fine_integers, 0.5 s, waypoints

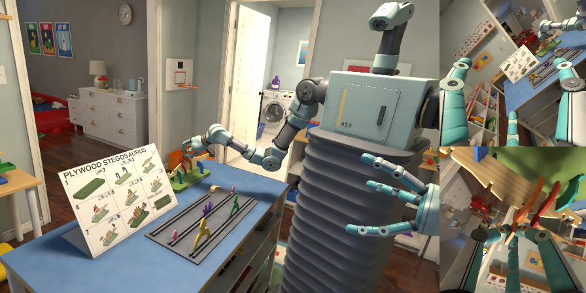R 244 -752 174, 21 -78 -59, 97 26 0, 1, tips 0 -11 146, 6 4 144, -6 5 144. L 438 149 414, 12 -99 -7, -98 -11 -16, 142, tips 0 82 147, 71 -41 147, -71 -41 147. Base. Camera 989 287 652, -65 -69 -32, -74 67 7
24392,-75217,17419,14013,18293,-7133,135,0,-1117,14627,570,447,14438,-613,451,14429,43778,14861,41444,12796,-13284,13768,14210,0,8201,14657,7109,-4106,14652,-7110,-4106,14652,0,0,0

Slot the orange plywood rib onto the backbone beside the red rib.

24392,-75217,15019,14009,18334,-7162,1692,0,1282,13127,-1630,-954,12538,1587,-946,12530,43743,14933,41455,12786,-13295,13778,14210,0,8202,14656,7110,-4106,14652,-7110,-4106,14652,0,-17,7
